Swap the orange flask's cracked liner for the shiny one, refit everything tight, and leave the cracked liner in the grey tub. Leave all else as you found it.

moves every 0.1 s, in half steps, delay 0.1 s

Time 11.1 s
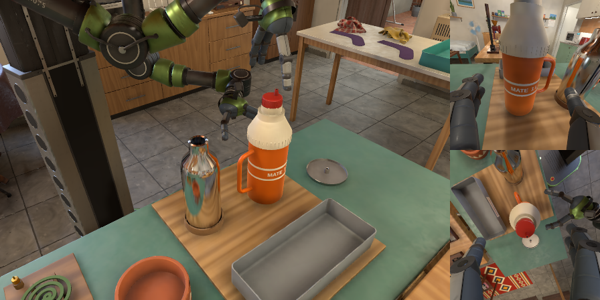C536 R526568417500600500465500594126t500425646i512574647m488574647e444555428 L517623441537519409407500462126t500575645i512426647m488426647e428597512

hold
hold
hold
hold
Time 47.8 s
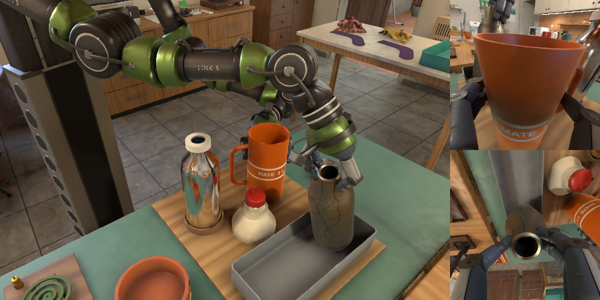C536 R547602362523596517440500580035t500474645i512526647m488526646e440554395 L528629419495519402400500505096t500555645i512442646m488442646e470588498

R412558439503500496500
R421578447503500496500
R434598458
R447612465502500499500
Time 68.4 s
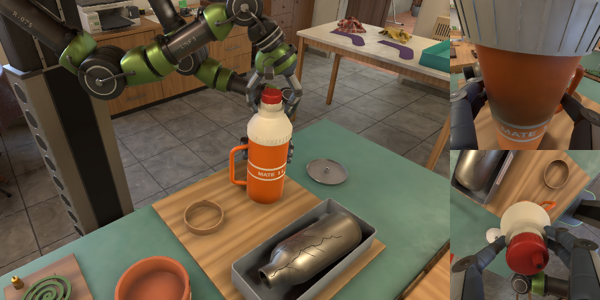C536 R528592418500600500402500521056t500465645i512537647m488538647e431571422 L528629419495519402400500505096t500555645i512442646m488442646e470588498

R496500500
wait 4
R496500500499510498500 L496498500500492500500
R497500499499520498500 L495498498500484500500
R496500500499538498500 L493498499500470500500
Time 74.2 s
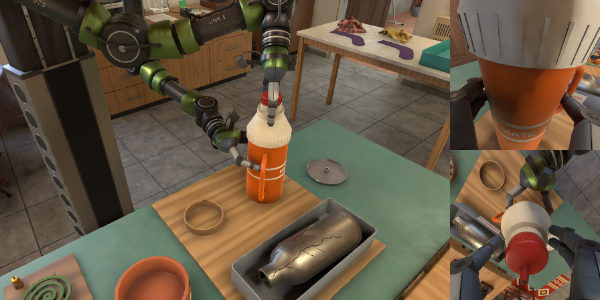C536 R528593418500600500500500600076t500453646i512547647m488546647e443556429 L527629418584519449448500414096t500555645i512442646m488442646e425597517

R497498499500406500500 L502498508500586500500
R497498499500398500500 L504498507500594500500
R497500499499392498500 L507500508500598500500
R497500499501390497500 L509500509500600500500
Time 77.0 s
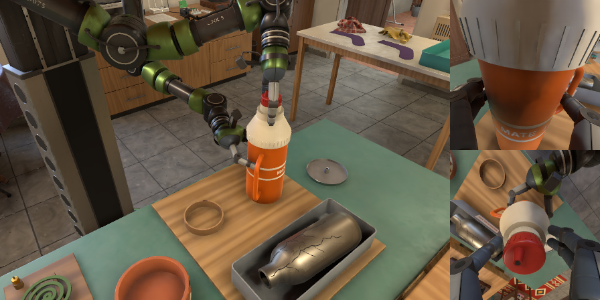C536 R528594419500600500500500600074t500454645i512545647m488545647e444556429 L527629418578519440439500421096t500555645i512441646m488442646e426597516

R499498498500386500500 L504498507500592500500
R498498496500374500500m500501500 L507500508500602500500
R499498498500370500500t500504500i500497500m500497500 L508500507500606500500
R499498498499386498500t500505500i500495500m500495500 L507498508501594502500
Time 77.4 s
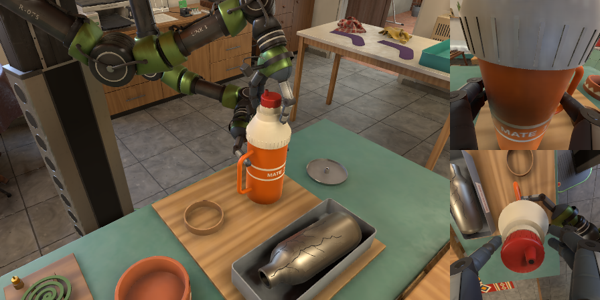C536 R528594419499600501437499578075t500453645i512546647m488545647e436565428 L527629418536518409407501463096t500555645i512441646m488442646e441597507

R499498498501412497500t500505500 L504498507503574501500
R497498499501446497500t500505500i500495500m500495500 L500498504503546501500
Rt500505500i500495500m500495500
Rt500505500i500495500m500495500 L496498500
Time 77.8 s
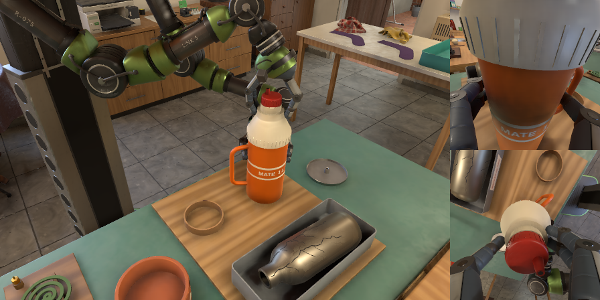C536 R528594419500600500408500539063t500460645i512540647m488540647e432570424 L527629419498519402400500502096t500555645i512441646m488442646e467590499

Rt500505500i500495500m500500499
R496498500500510500500i500497500m500497500 L496498500500494500500
R497498499500524500500t500513498i500490499m500489499 L493498499500482500500
R496498500500546500500t500523495i500483497m500481497 L492498498500462500500
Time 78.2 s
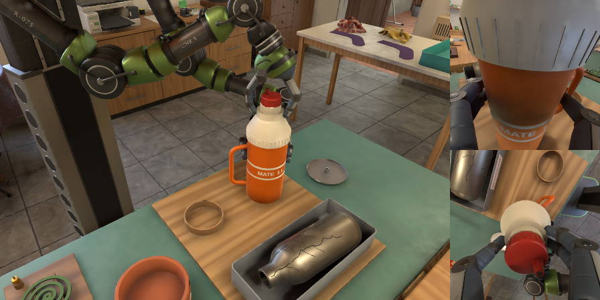C536 R528594419500600500408500540059t500462645i512539647m488539647e431571424 L527629419498519402400500502096t500555645i512442646m488442646e469589499

R496498500500568500500t500525493i500480496m500479496 L489498497500444500500
R496498500500586500500t500526492i500478495m500478495 L489498497500430500500
R496498500500598500500t500526493 L488498495500420500500
R496498500498600501500 L490498494500418500500
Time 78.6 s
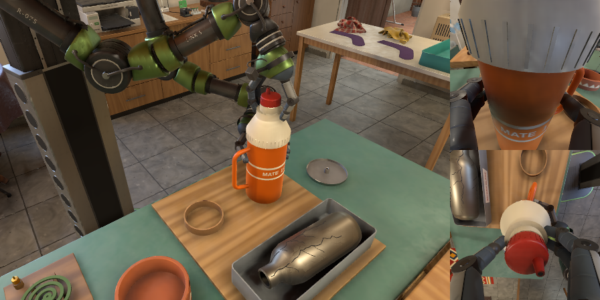C536 R528594418500600501431499573056t500464645i512537647m488537647e434568426 L527629419528520406404500471096t500555645i512441646m488442646e452595504

R496498500498594501500i500479496m500479496 L492498493497422499500
R496498500497576499500 L493498495497438499500
R496498500499556498500 L496498497499454498500
R496498502500534500500 L497498499500472500500
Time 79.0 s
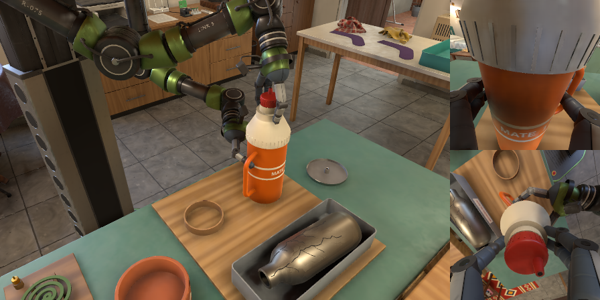C536 R528594418500600500480500598056t500464645i512537646m488537647e440560429 L526629419566519427426500433096t500555645i512441646m488442646e429597513

L497498499
hold
hold
hold
hold
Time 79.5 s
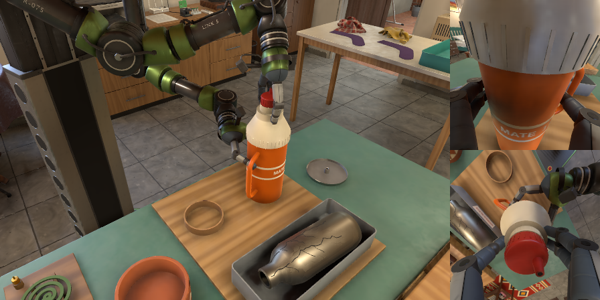C536 R528594418500600500486500599056t500464645i512537646m488537647e441559429 L526629419570519431430500429096t500555645i512441646m488442646e428597514

hold
R497496499500508500500 L498498496500490500500
R496496497500514500500 L498498496500484500500
R495496498499520498500 L497498495500476500500
R496496500499522498500 L495498496500472500500
R496496500500520500500 L496498497499474498500
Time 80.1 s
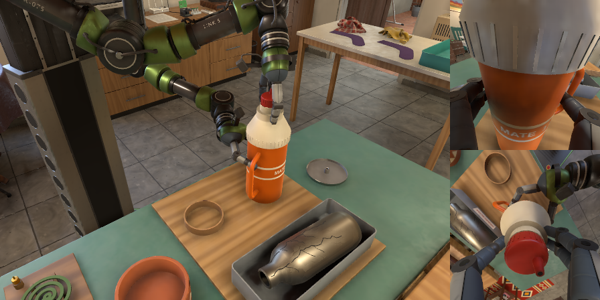C536 R528594418500600500493500600056t500464645i512537646m488537647e442558429 L527629419576520437436500423096t500555645i512442646m488442646e426597515

R496498500500518500500 L496498497499478498500
R496498500500514500500 L496498497500482500500
L496498497500486500500
hold
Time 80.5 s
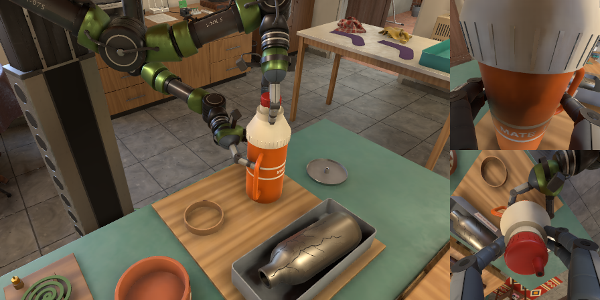C536 R528594418500600500501500600056t500464645i512537646m488537647e443556429 L527629418582519446444500417096t500555645i512441646m488442646e425597516

R497496499500506500500
L497498499
hold
hold
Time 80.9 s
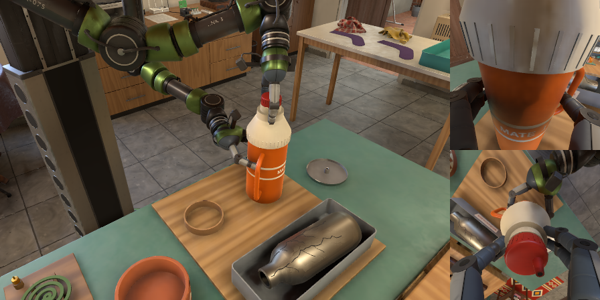C536 R528594418500600500502500600056t500464645i512536647m488537647e443556429 L527629418583519447446500416096t500555645i512441646m488442646e425597517

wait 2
Rt500513498i500490499m500489499
Rt500501500i500499500m500499500
Rt500499500i500501500m500501500
R496498500t500498500i500503500m500503500
Rt500497500i500503500m500504500
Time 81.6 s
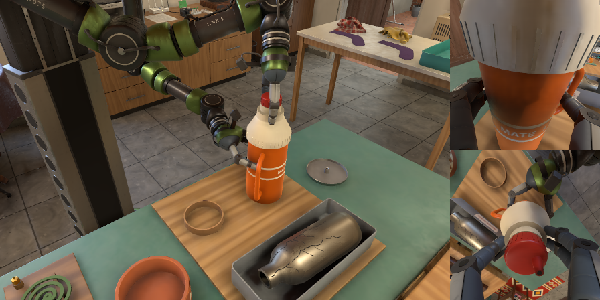C536 R528594418500600500503500600059t500462645i512538647m488538647e444556429 L527629418583519448447500415096t500555645i512441646m488442646e425597517

Rt500497500i500503500m500504500
Rt500497500m500502500
hold
R496486500500496500500t500492500i500508500m500507500 L498498501500508500500
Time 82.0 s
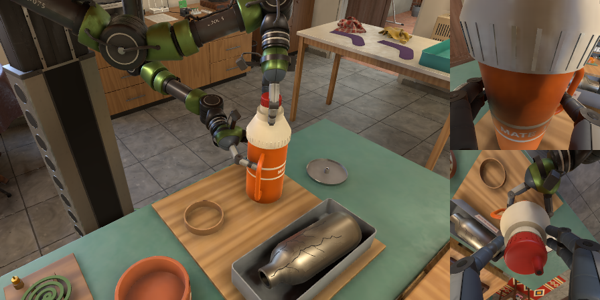C536 R528594418500600500504500600066t500458645i512541647m488542647e444556429 L527629418584519449448500415096t500555645i512441646m488442646e425597517

R496464500500488500500t500484501i500516500m500515500 L498498501500524500500
R496436500500478500500t500485501i500515500m500515500 L499498503500548500500
R497414499500470500500t500490500 L503498505500570500500
R497400499500466500500 L504498507500580500500t500484500i500514501m500514501
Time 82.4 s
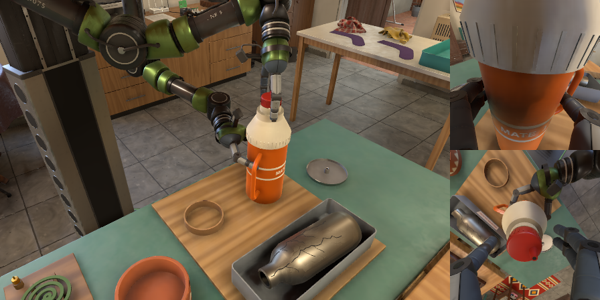C536 R527585418500600500494500600097t500442646i512557647m488556647e444555429 L527629418570519431430500429096t500555645i512441646m488442646e428597513

R497392499500462500500 L505498509500574500500t500497500i500502500m500502500
R497394499500462500500 L502498508500558500500t500501500i500499500m500499500
R497406499500468500500 L500498504500534500500t500502500i500498500m500498500
R495428498500476500500 Lt500503500i500497500m500497500
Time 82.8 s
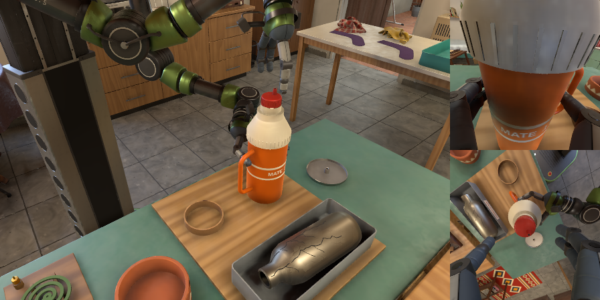C536 R528570418500600500475500597099t500441646i512558647m488558647e445553429 L527629419542519411410500457100t500557645i512440646m488440645e440597508

R493456499 Lt500507500i500495500m500495500
L492496507t500507500i500495500
L487492526t500511501i500492501m500492501
L476488552t500509501
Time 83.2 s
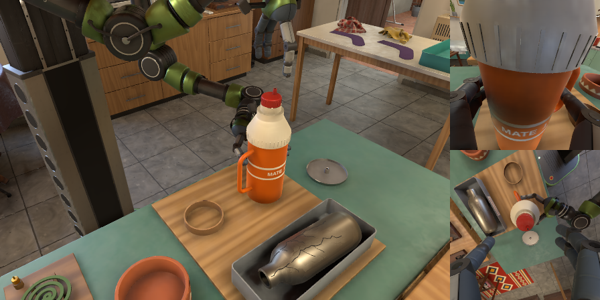C536 R527563418500600500467500594099t500441646i512558647m488558647e447550429 L526629420539519410408500461112t500564645i512434646m488435646e443597507

L465482578t500506500
L455478597
L450474609
L452474604
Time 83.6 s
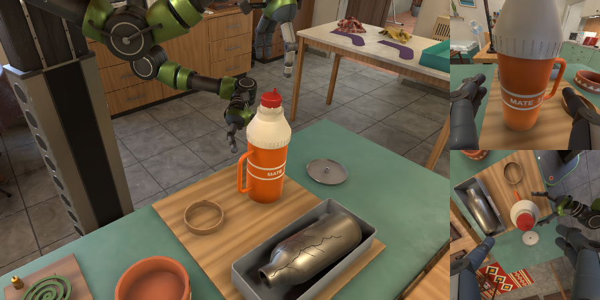C536 R528563418500600500467500594099t500441646i512558647m488558647e447550429 L521626433539519410408500460125t500571645i512429647m488429646e434597510

L458480586
L470486562
hold
L492496514
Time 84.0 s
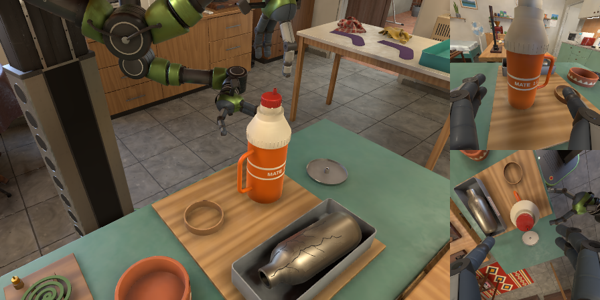C536 R527563418500600500467500594099t500441646i512558647m488558647e447550429 L514623447539519410408500460126t500572645i512429647m488429647e424597512

hold
hold
hold
hold
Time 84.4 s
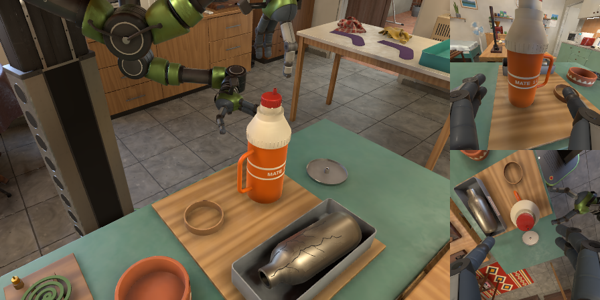C536 R528563418500600500467500594099t500441646i512558647m488558647e447550429 L514623448539519410408500460126t500572645i512429647m488429647e423597512

hold
hold
hold
hold
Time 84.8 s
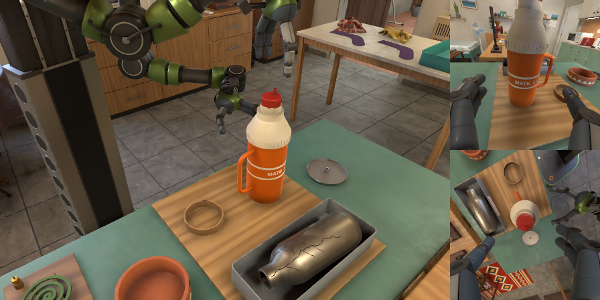C536 R528563418500600500467500594099t500441646i512558647m488558647e447550429 L514623448539519410408500460126t500572645i512429647m488429647e423597512

L497498499
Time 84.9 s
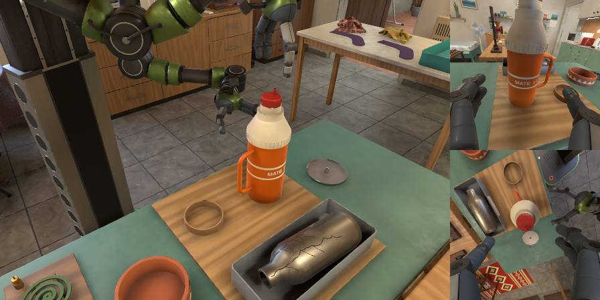C536 R528563418500600500467500594099t500441646i512558647m488558647e447550429 L514623448539519410408500460126t500572645i512429647m488429647e423597512

hold
hold
hold
hold
hold
L497498499
done
